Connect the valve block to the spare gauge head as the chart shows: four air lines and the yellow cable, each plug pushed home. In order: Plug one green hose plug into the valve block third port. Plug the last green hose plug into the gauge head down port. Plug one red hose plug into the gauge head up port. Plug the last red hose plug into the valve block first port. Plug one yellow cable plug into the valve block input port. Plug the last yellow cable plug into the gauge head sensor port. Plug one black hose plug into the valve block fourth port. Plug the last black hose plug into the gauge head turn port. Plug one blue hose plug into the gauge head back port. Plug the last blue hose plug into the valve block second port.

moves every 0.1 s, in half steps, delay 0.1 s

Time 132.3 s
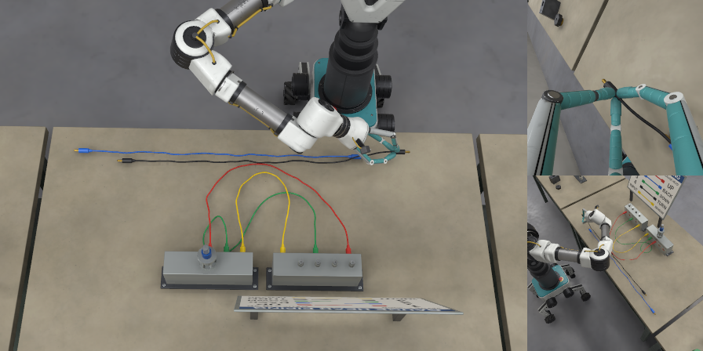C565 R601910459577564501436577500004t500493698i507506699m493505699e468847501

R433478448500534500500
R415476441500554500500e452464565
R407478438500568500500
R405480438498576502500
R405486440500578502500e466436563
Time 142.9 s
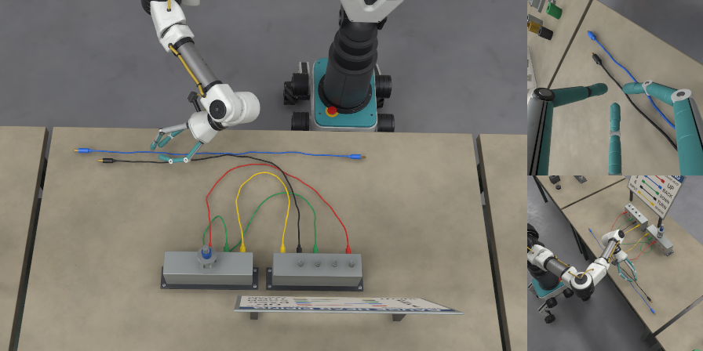C565 R442912461423564493563577506025t500481700i516510700m483510700e448841537

R439512496500508500500
R423516494500510500500
R412520493498512500500e497504508
R410522492498512502500e499506504
R408522492498510502500e499506504
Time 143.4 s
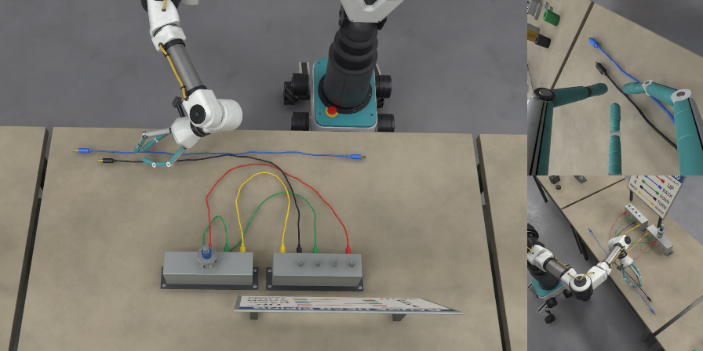C565 R429915460423564498564577503025t500481700i516510700m483510700e447843539

R412524491
R415528495500504500500
R425530498
R443528499
R462522501
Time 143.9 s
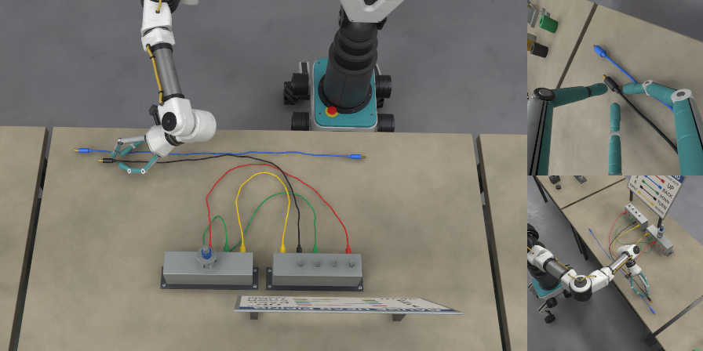C565 R413921459423564501564577500025t500481700i516510700m483510700e447844540

R480514501
R492506501
Rm500501500
hold
hold
R501496510500490500500i501502501m499503501
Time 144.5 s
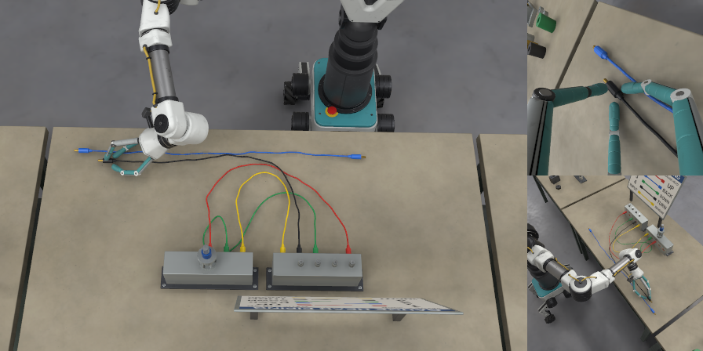C565 R409923458423564501564577500023t500481700i516508699m484508699e447845540

R500492516500480500500i501503501
R501494522500472500500
R501498522498470500500m500503500
R502500516498476500500m500503500
hold
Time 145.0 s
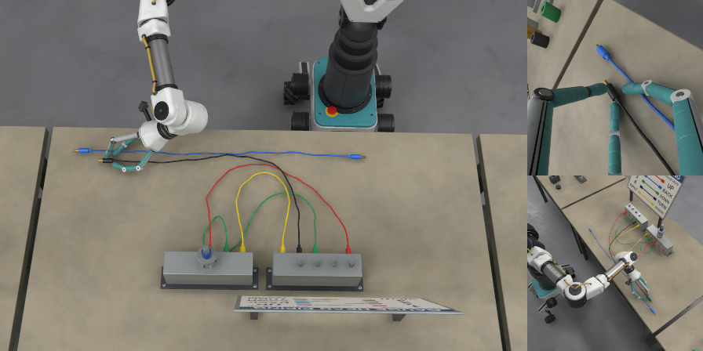C565 R409923460423564491563577508024t500481700i515509699m484509699e445847549

Ri502503501
Ri503503501
R502500502
hold
Rt500503500i499500501m502501501
R501502504t500505500i496498500m504499500
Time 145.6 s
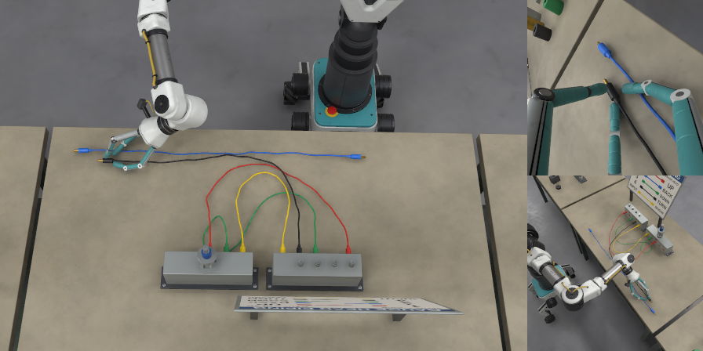C565 R409923461424563487563577510024t500481700i515508699m484509699e444849554

Rt500505500m504498500
R499504504t500505500i495498500m505498500
Rt500505500i496498500m504499500
R501502504t500504500i496499500m504499500
Rt500504499i496499499m504499499
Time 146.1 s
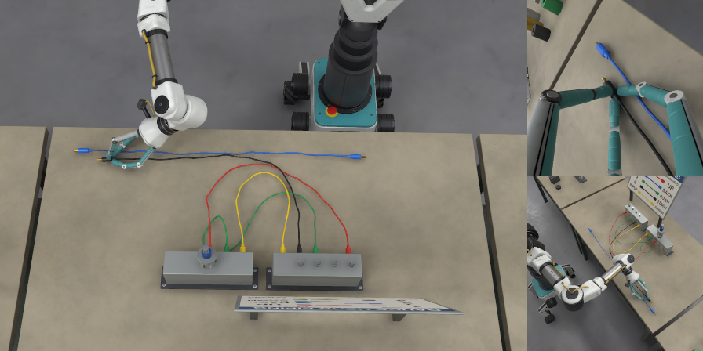C565 R409924461424564487563577511009t500489700i509504699m490505699e444849554

Rt500509497i491496497m509496497
Rm509496497
R500500502
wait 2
R500498502
R502488502
R506472503
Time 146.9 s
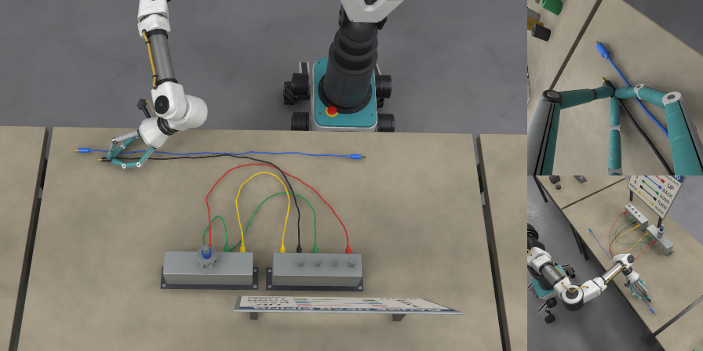C565 R409924461424563487563577511004t500490700i506504699m492504699e444849554

R515448504
R525426507
R535420507i493496497m507496497
R537426507t500504498
R529448506
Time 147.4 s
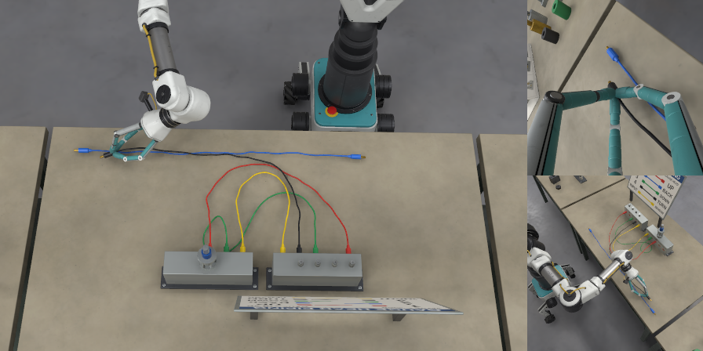C565 R412914462424564487563577511000t500495698i505503698m494503698e444849556

Rt500504499
R508486503t500497502i502501501m499501501
Ri503501502
hold
Ri501501501m500501501
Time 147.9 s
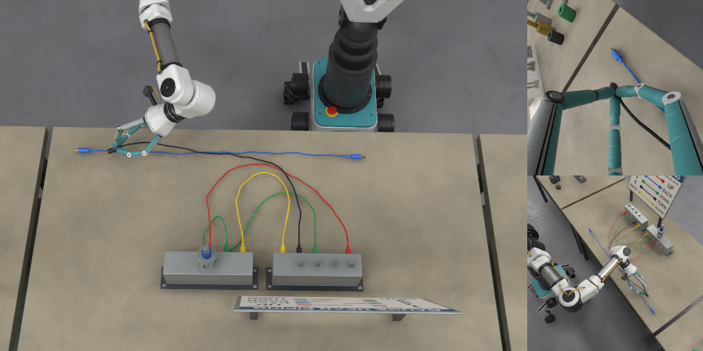C565 R415910462424564487563577511004t500492700i508504700m492504700e444849557

Ri499500500
Rt500498500i501501499m499501500
R498504502t500492500i505503499m494503499
R494514501t500490500i508505500m492504500
R490522499i507504500m493504500
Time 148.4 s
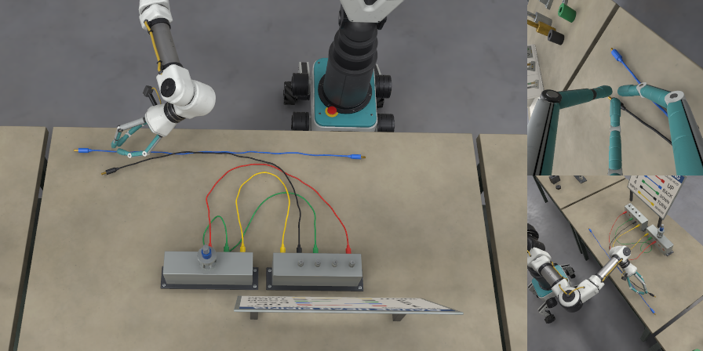C565 R415910462424564487563577511014t500486700i511506699m489507700e444849556

R488526500
R488528500
R488528500
R490528497
R490524499
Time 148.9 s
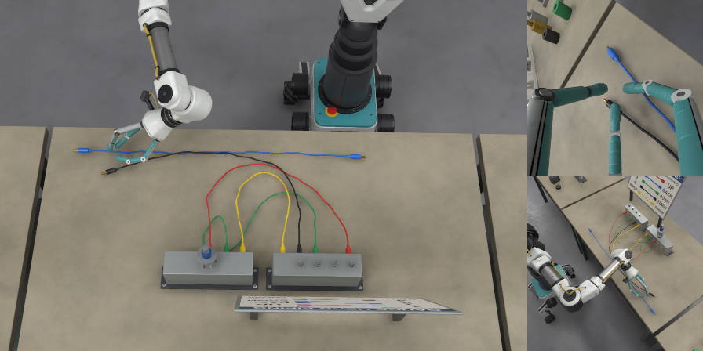C565 R412915461424564487563577511025t500481700i516509700m484510700e444849556

R494518499
hold
hold
hold
hold
R521492503
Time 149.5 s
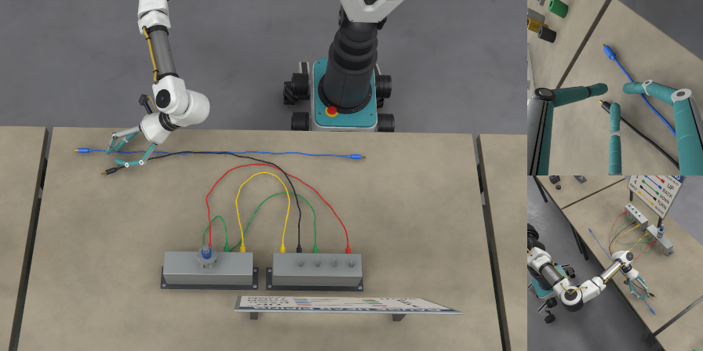C565 R411919461424564487563577511025t500481700i516509700m484510700e444849555

R541488503
R573480502500496500500
R597474501500494500500
R611470503500490500500
R613470503500490500500
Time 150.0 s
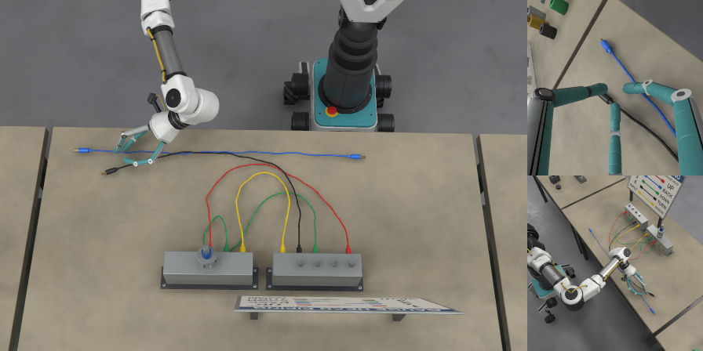C565 R419917461424564486563577511025t500481700i516509700m484510700e444848553

R600474505502490500500
R577480504
R549486504500496500500
R527492503500498500500
hold
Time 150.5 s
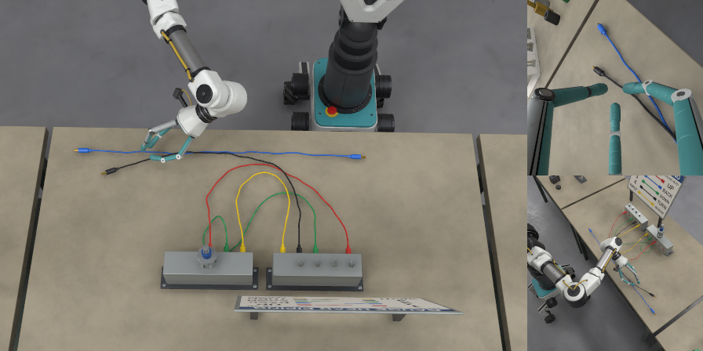C565 R436913461425564482562577515025t500481700i516509700m484510700e445847549

hold
hold
hold
R490500497500498500500
R475504493500496500500
R456510488500492500500
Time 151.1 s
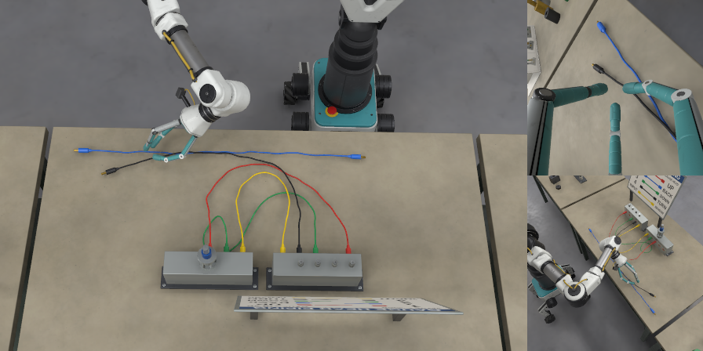C565 R437913461425564481562577516025t500481700i516509700m484510700e445847549

R441516484500488500500
R431518483500486500500
R427520481500484500500
R425522480498484500500
R427526479498486500500
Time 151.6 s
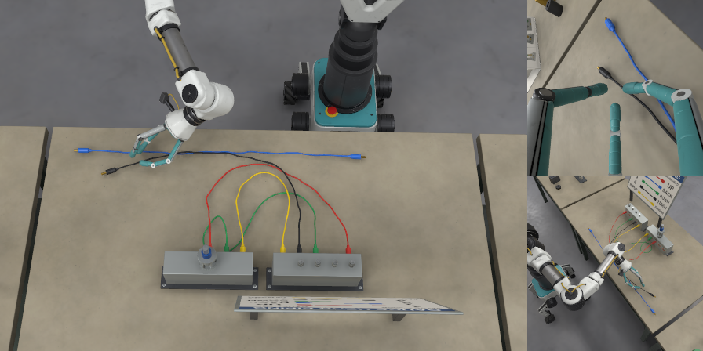C565 R426916457427564477561577520025t500481700i516509700m484510700e444849554

R433528481
R441528482
R456526486
R468522490
hold
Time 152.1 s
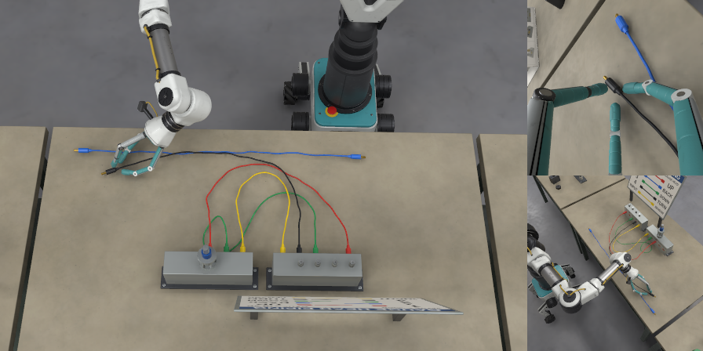C565 R414922453428564472560577523025t500481700i516509700m484510700e444850557

R492506499
hold
hold
hold
Ri500502501
